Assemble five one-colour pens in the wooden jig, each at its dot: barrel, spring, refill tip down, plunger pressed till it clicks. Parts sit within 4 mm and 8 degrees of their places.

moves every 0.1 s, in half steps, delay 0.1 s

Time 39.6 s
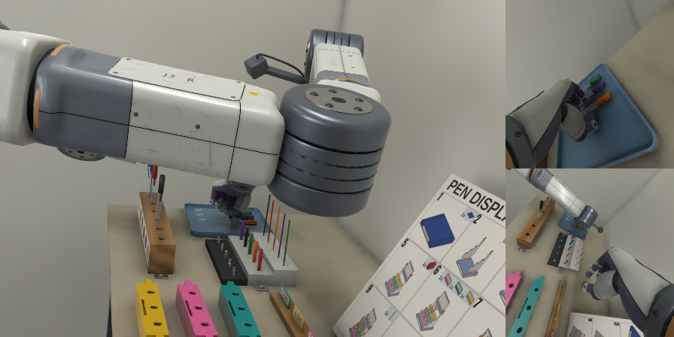C513 R527565499500600500504500600003t515534624i516560625m506544574r490540566l479539560e521532394 L504620598489598514517515403003t517466606i518440608m507456574r490460566l479461560e431568554

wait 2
Lt500496501i501505500
hold
Li501505500
Lt500501499i500501498
Lt500499498i500503497m500500498r500499498l500500499
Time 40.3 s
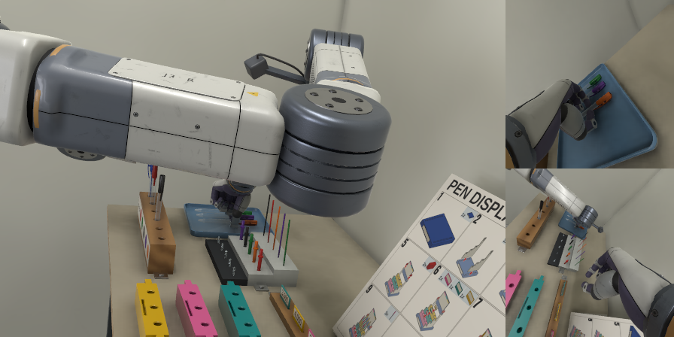C513 R527565498500600500504500600003t515534624i516560625m506544574r490540566l479539560e521532394 L504620598489598514517515403000t518463607i519443609m507456574r490460566l479461560e431568554

Lm500500497r500500497l500500497
Lt501497499i501504499m500500497
Lm500500497r500500497l500500497
L500492500m500500497
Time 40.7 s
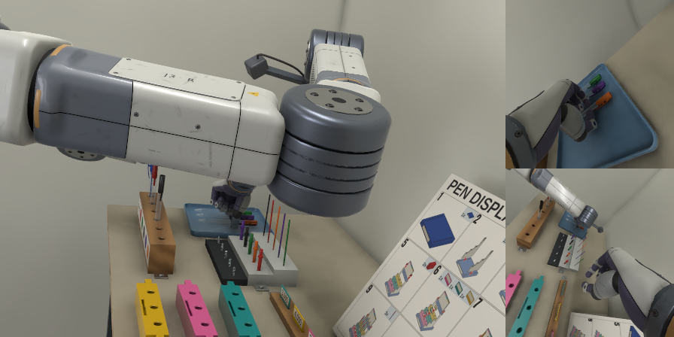C513 R527565499500600500504500600003t515534624i516560625m506544574r490540566l479539560e521532394 L504621598489598514517515403000t517464605i519443607m507456572r490460564l479461558e431568554

L500478498499502496500t500496498i500504498m500500497r500499497l500499498
L498452500500502488500t500495498i500505498m500500497l500499498e471492530
L494426499500504476500t500494497i501506497m500500497r500500497l501499498e450492544
L490406498499504467500m500500497r499499497l500499498e437492550
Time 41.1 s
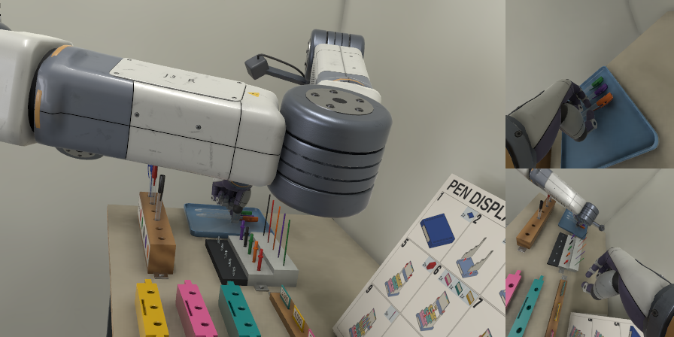C513 R527565499500600500504500600003t515534624i516560625m506544574r490540566l479539560e521532394 L504616597492599513517514403000t518464606i518444608m507456568r491459560l479460555e429568556

L488398496498506461500m500500497l500499498e434494546
L486400489499506459500l500499498e435496540
L483410479501506460500m500499498r500499498
L480428462500508462500
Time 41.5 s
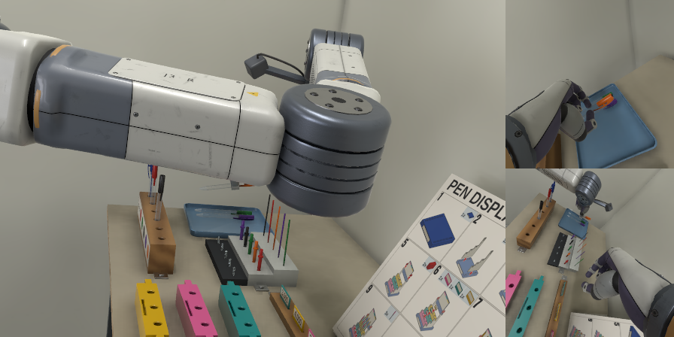C513 R527565499500600500504500600003t515534624i516560625m506544574r490540566l479539560e521532394 L503597597518598513517510402000t517464606i519444608m507456564r490458557l478459552e416566565

L476444449500512462500
L474462437500514462500
L472474426500514462500
L471480420500514462500e431522503
